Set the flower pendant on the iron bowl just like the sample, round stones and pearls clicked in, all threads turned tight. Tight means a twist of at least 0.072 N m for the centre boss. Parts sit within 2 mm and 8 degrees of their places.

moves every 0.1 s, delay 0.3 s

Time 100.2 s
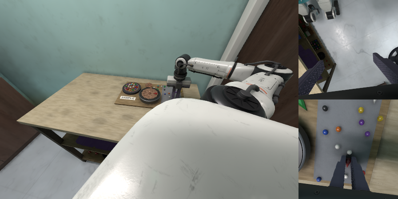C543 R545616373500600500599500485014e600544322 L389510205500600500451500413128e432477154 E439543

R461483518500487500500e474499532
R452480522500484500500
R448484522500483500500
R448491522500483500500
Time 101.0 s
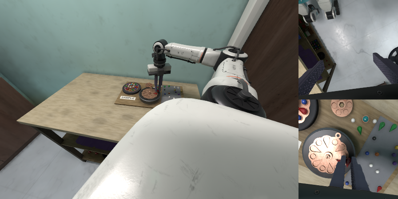C543 R511603388501600499597500523014e574538347 L389509205500600500451500413128e432477154 E439543

R489501505
hold
R500500501
hold
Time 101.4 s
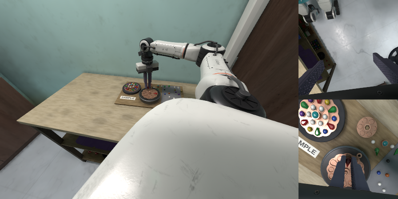C543 R499603393501600500593500536014e562536352 L389509205500600500451500413128e432477154 E439543

hold
R501503500
R501507500
R500508500
R500507500
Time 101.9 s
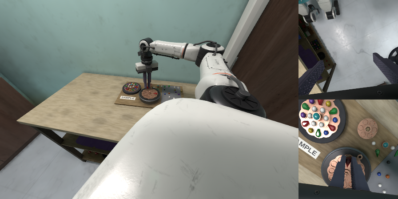C543 R499604393500600500593500536014e563536352 L389509205500600500451500413128e432477154 E439543

R500505500
R500503500500500500506
hold
hold
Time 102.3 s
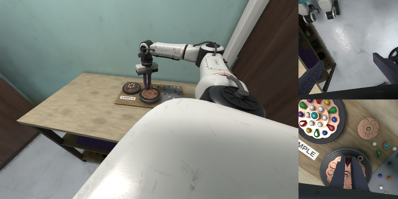C543 R499607393500600500593500536014e563537352 L389509205500600500451500413128e432477154 E439543

hold
hold
hold
R500495500
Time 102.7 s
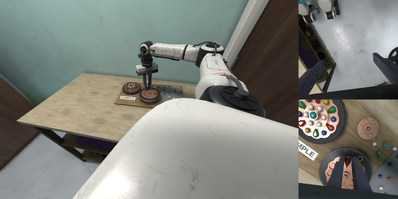C543 R500607393500600500593500536019e562537352 L389509205500600500451500413128e432477154 E439543

R501489501500499500505
R511491507500496500500
R522497514500493500500
R534500522500489500500
R541502527500487500500
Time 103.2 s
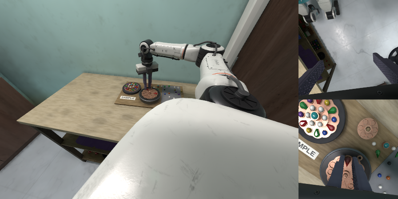C543 R500604394500600500593500537020e564536352 L389509205500600500451500413128e432477154 E439543

R534511522500490500500
R521519514500493500500
R510519507
R504514502
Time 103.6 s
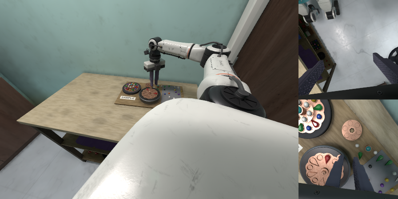C543 R516605404500600500586500552024e569537350 L389509205500600500451500413128e432477154 E439543

R500507500
hold
hold
hold
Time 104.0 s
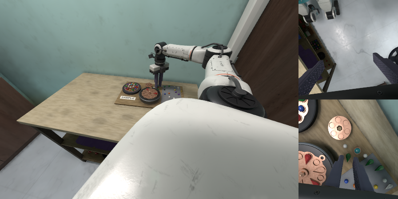C543 R520612406500600500583500555024e569538350 L389509205500600500451500413128e432477154 E439543

R500505500500501500500
R501510500500502500500
R500511500
R500510500
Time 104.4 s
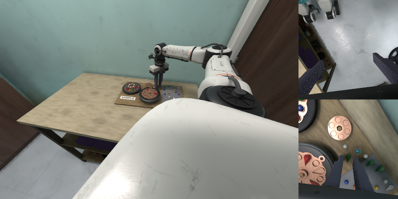C543 R519613406500600500584500555024e569538350 L389509205500600500451500413128e432477154 E439543

R500506500
R500503500500500500487
R500501500
hold
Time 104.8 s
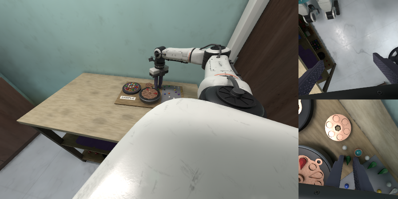C543 R520617406500600500584500554024e568538350 L389509205500600500451500413128e432477154 E439543

hold
hold
hold
hold
